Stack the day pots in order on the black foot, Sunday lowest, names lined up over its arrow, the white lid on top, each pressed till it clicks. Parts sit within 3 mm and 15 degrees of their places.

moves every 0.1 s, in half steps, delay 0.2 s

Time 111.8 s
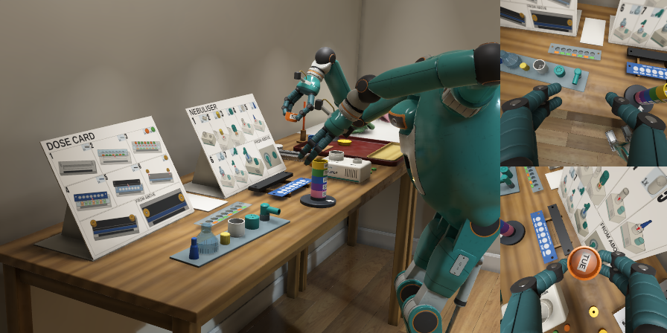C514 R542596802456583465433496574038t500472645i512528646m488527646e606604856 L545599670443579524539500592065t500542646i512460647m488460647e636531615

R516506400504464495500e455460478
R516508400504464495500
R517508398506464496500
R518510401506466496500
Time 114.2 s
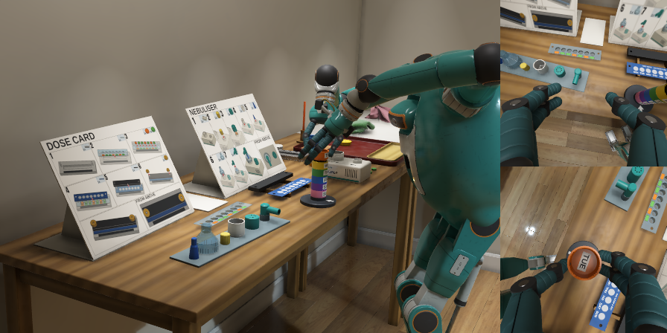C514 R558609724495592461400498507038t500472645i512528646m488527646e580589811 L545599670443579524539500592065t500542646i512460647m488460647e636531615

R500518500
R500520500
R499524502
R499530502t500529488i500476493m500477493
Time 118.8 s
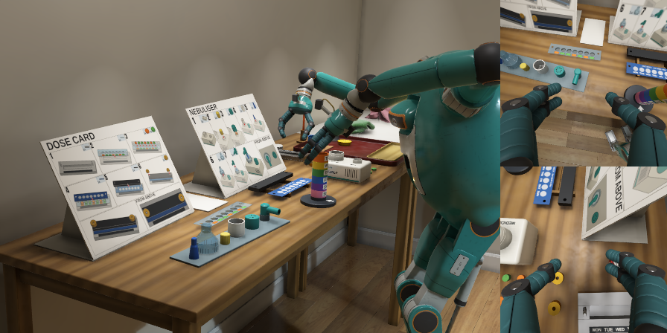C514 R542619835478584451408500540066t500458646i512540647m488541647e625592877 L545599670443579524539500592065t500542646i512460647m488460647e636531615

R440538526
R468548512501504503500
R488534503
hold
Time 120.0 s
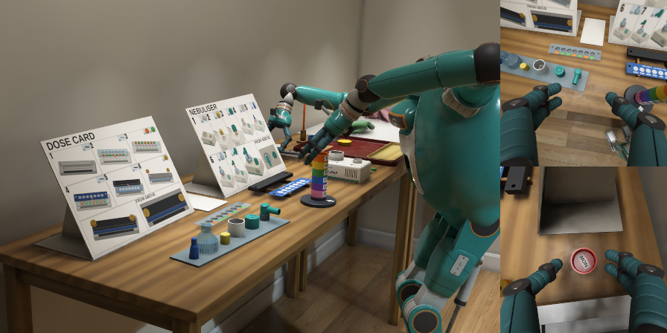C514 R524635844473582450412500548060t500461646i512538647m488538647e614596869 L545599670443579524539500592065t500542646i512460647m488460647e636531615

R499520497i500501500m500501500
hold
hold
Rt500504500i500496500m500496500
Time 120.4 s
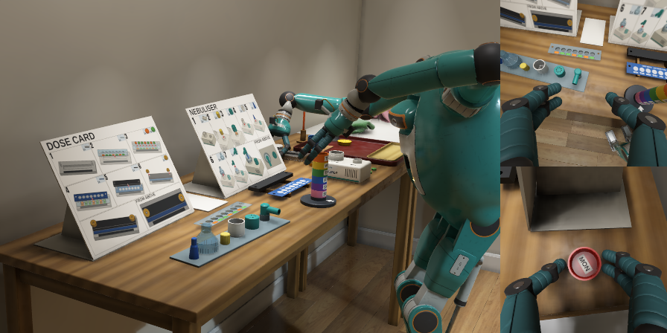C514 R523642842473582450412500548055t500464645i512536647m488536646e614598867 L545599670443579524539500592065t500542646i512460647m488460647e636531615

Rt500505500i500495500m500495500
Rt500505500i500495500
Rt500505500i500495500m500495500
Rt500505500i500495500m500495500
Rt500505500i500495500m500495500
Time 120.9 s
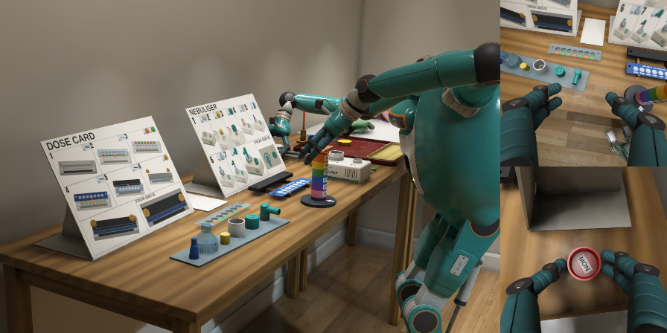C514 R523642842473582450412500548049t500466645i512533647m488533646e614598867 L545599670443579524539500592065t500542646i512460647m488460647e636531615

Rt500505500i500495500m500495500
Rt500505499i500496499m500497499
Rt500516495i500488497m500488497
Rt500527490i500480494m500480494
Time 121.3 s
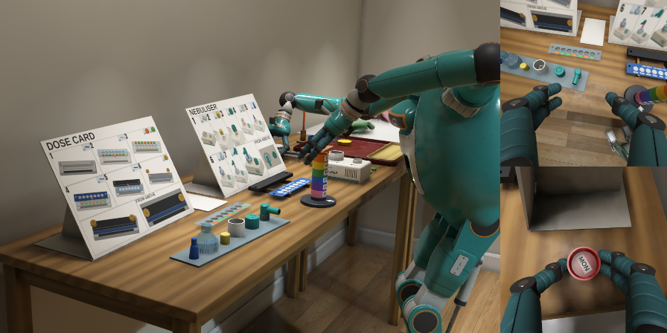C514 R523642842473582450412500548042t500470646i512528647m488529647e614598867 L545599670443579524539500592065t500542646i512460647m488460647e636531615

Rt500530488i500477493m500477493
Rt500530488i500476492m500476492
Rt500529488
hold
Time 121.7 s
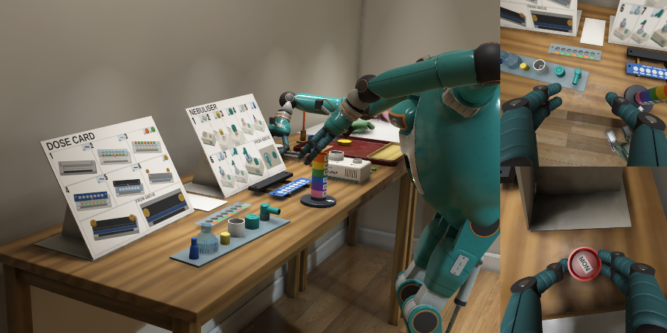C514 R523642842473582450412500548038t500473645i512528647m488528646e614598867 L545599670443579524539500592065t500542646i512460647m488460647e636531615

hold
R500476500
R501448498
R505428498500502500500
R516426494
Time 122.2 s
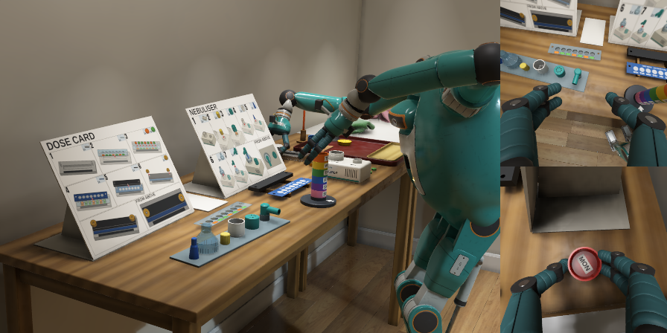C514 R523638842473582450412500548038t500473645i512528647m488528646e614598868 L545599670443579524539500592065t500542646i512460647m488460647e636531615

R539434480500508500500
R564448465500514500500
R576462447500516500500
R572470432500516500500
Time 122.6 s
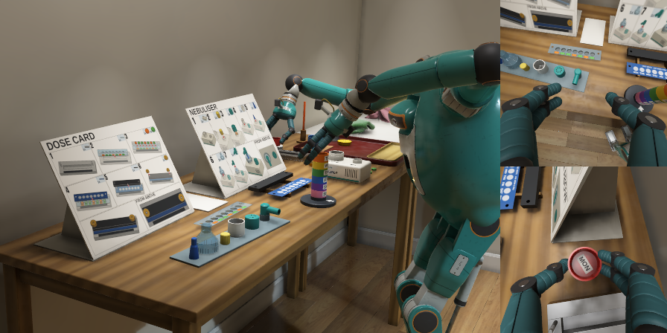C514 R530624839470583452414499552038t500473645i512528647m488528646e617594872 L545599670443579524539500592065t500542646i512460647m488460647e636531615

R561474418501516498500
R552476407501516498500
R543476403500514500500
R536478400500512500500
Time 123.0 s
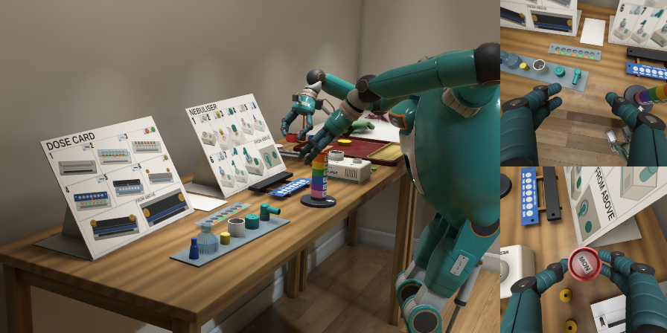C514 R544617824465584458422499562038t500473645i512528647m488528646e628595877 L545599670443579524539500592065t500542646i512460647m488460647e636531615

R528476399500512500500
R524476397498512499500
R522476396498510499500
R521476395499510497500
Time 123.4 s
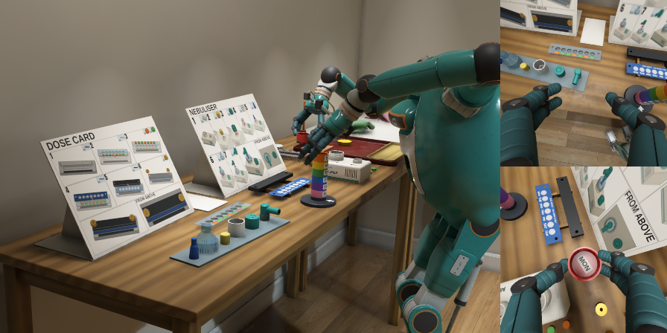C514 R552613803461584462428498570038t500473645i512528647m488528646e623597874 L545599670443579524539500592065t500542646i512460647m488460647e636531615

R520476397501510498500
R518474396500508500500
R518474396500508500500e419490416
R518474396500508500500e416460423
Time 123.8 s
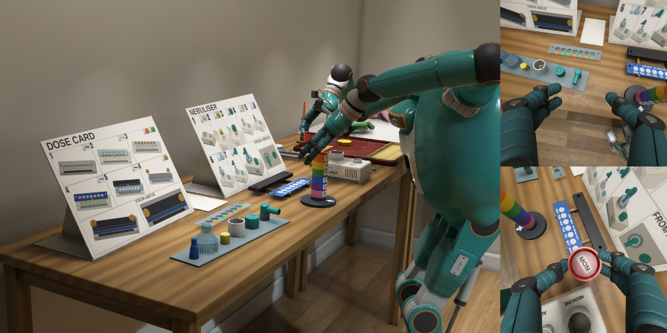C514 R557608780459584466434498575038t500473645i512528647m488528646e607599861 L545599670443579524539500592065t500542646i512460647m488460647e636531615

R517472398500508500500e418436428
R517472398499508497500e427440417
R517472398499508497500e436440408
R519472399500506500500e448450400
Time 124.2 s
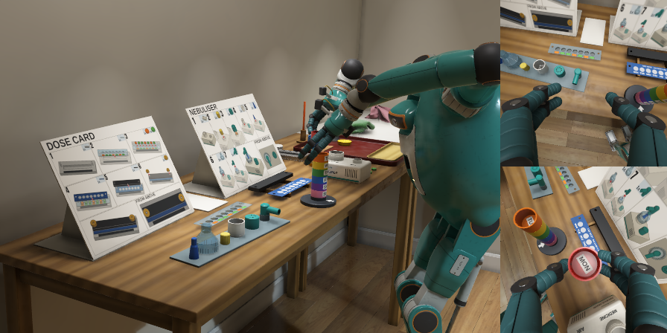C514 R560602758457585469438497579038t500473645i512528647m488528646e589591844 L545599670443579524539500592065t500542646i512460647m488460647e636531615

R519474399500506500500e461464391
R518484405498506499500e477476395
R515508428498504499500
R509528456500502500500
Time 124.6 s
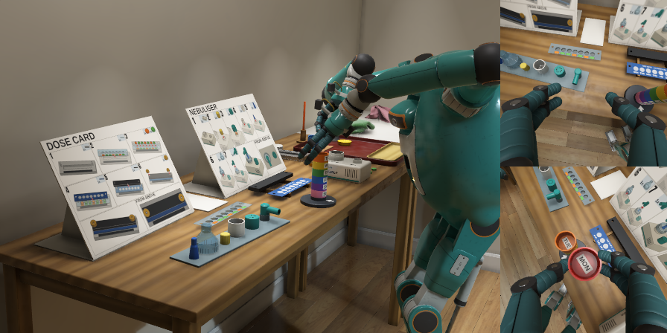C514 R564597739456585471442498582038t500473645i512528647m488528646e577581821 L545599670443579524539500592065t500542646i512460647m488460647e636531615

R504526482500502500500
R502510496
hold
hold
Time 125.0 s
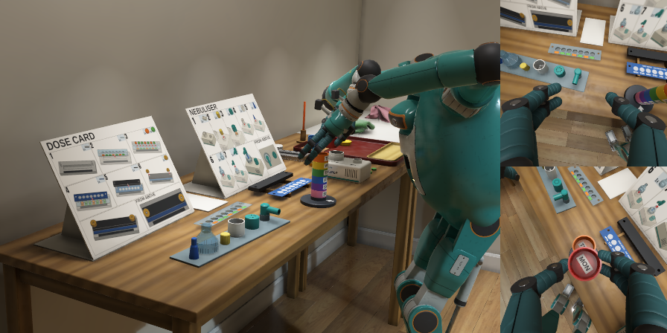C514 R566600728455585473445498583038t500473645i512528647m488528646e576581810 L545599670443579524539500592065t500542646i512460647m488460647e636531615

R481502489
R463506479
R464512477502500501500
R472516483
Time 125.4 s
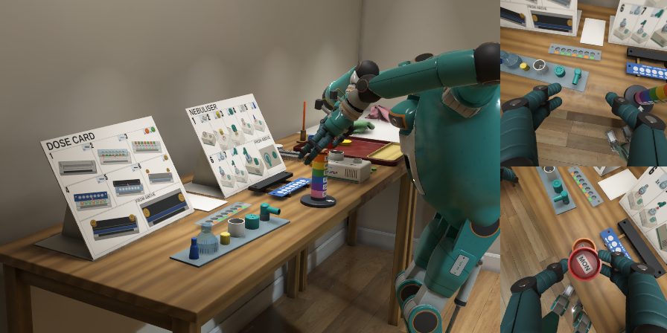C514 R564601726456585472444498583038t500473645i512528647m488528646e577581810 L545599670443579524539500592065t500542646i512460647m488460647e636531615

R486516492
R497516497
R500516500
R500516500t500528489i500475491m500475492
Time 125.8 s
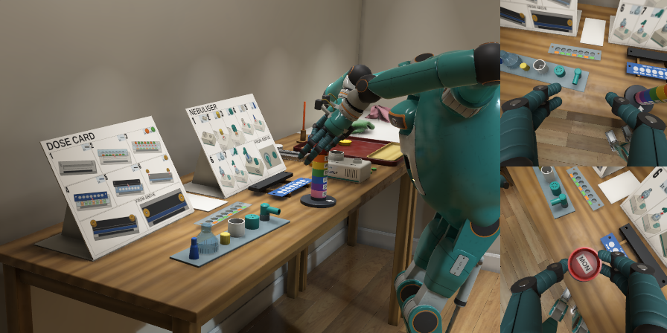C514 R559604723455585473445497583038t500473645i512528647m488528646e577582808 L545599670443579524539500592065t500542646i512460647m488460647e636531615

R500516500
R500520500
R499526502
R501530503t500529488i500476492m500476493
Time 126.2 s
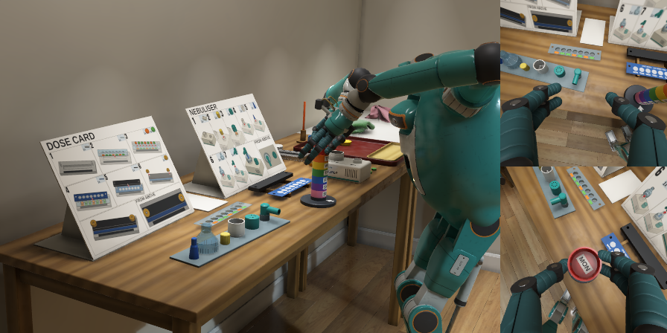C514 R559606723455585473445497583038t500473645i512527646m488528646e577583808 L545599670443579524539500592065t500542646i512460647m488460647e636531615

R501530503
R499526502
R500514500
R500504500e496492498
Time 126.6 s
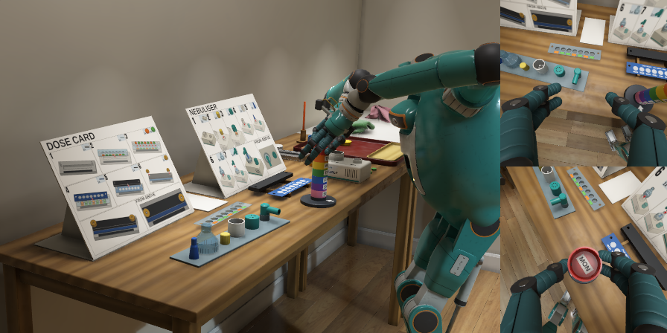C514 R559606723454584472445497583038t500473644i512528646m488528646e578584809 L545599670443579524539500592065t500542646i512460647m488460647e636531615

R500498500
R499496502
R500496500
R500496500
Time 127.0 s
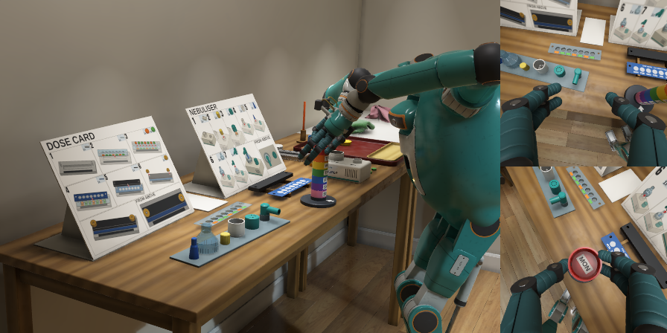C514 R559606723455585473445497583038t500473644i512528646m488529646e577583808 L545599670443579524539500592065t500542646i512460647m488460647e636531615

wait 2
R502498501t500522493i500481495m500481495
R502502501t500508498i500493499m500494499
Rt500499500i500501500m500501500
Rt500498500i500502500m500502500
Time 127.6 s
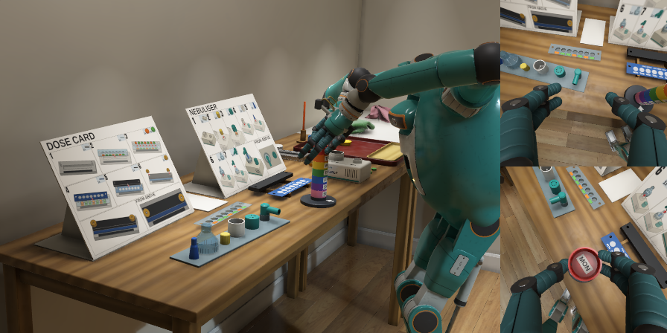C514 R559606723455585473445497583039t500473645i512528647m488529646e577582808 L545599670443579524539500592065t500542646i512460647m488460647e636531615

R500502500t500497500i500503500m500503500
R502498501t500497500i500504500m500504500
R512480508t500488500i500511500m500511500
R525458518i500510500m500509500
R529448533501502498500i500507500
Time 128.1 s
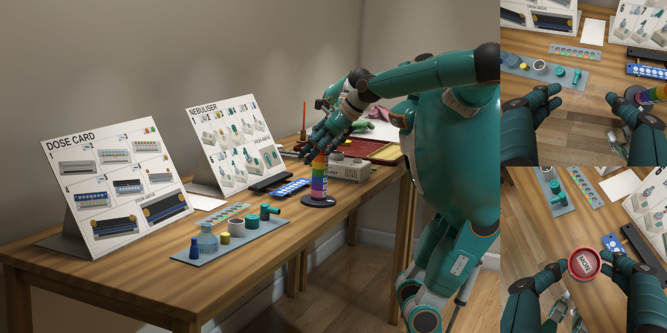C514 R559605723455585473445497583045t500469645i512531647m488532647e577583809 L545599670443579524539500592065t500542646i512460647m488460647e636531615

R525450551e493474530
R509472574502504496500t500499501e494466567
R492494595502506495500e504478594
R483506606502508495500e516494606
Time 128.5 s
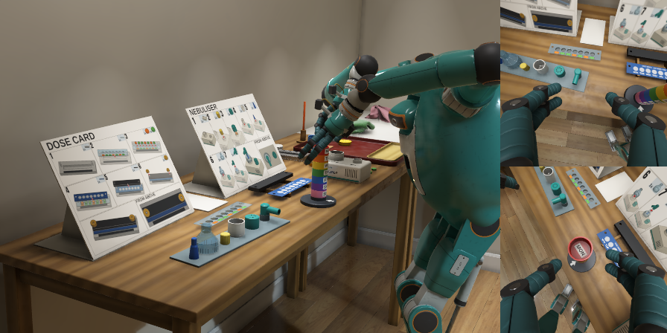C514 R564596730455586474445497584065t500459645i512540647m488540647e576578812 L545599670443579524539500592065t500542646i512460647m488460647e636531615

R482510608502508495500e524484614
R480512607502508495500e533482613
R480510609502508495500e544494607
R480510609502508495500e553500598
